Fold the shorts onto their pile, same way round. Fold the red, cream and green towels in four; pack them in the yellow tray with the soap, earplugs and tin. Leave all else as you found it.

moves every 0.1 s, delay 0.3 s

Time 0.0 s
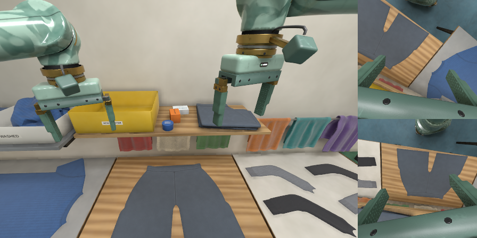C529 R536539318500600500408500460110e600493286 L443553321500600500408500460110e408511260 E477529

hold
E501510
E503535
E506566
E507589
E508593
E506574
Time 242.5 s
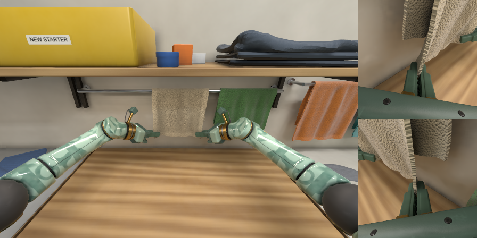C524 R524587391430543558564500577003e586568291 L477585391569542558565500424003e415565290 E500524

R500495478497498501500 L500496479497501500500
R500494474497498500500 L500496475497502500500
R500493472496498500500 L500495472496502500500
R500493470496498500500 L500495470496501500500
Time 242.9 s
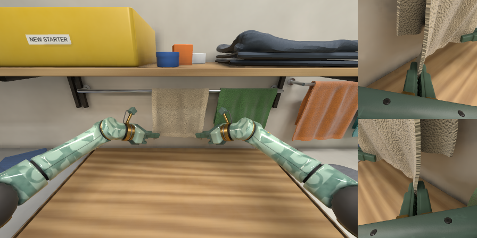C524 R524585385429543556563503578003e592569289 L477584385569544557565498424003e409565287 E500524

R500493470496498500500 L500493471496501500500e479492489
R500493471496498500500 L501493472496502499500e481492489
R500492471496498500500 L501493471496502499500
R500491470497498500500 L500493471497502500500
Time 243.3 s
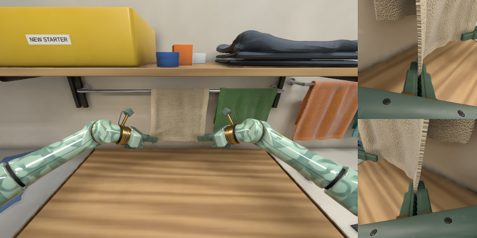C524 R524582374429546553562506578003e601568285 L477582373570547554564494423003e400563283 E500524

R501491470497498500500 L500492471497502500500
R501492471 L500492471
R500492472497498501500 L500492472498502500500
R500491472 L500491472497502500500
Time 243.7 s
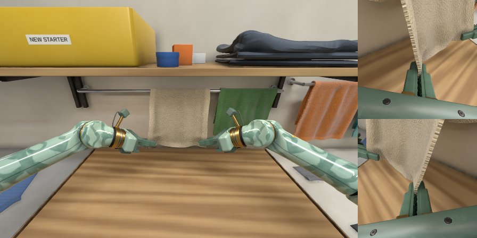C524 R524579362428549549560510579003e609566280 L477579361571549551562490422003e392560278 E500524

R501491471497498500500 L500490472
R501491471 L500490472497501499500
R500490471498498500500 L500489472497502499500
R500490472497498500500 L500489472497502500500
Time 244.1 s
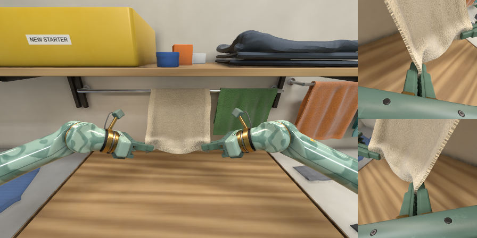C524 R524576350427550546559513580003e615564275 L477576349572550548561488421003e386558273 E500524

R500490472 L500489472
R500490472498499500500e511491490 L500489472498501500500
R501489473498498501500 L500489473498502499500
R501489473 L500488473499502499500
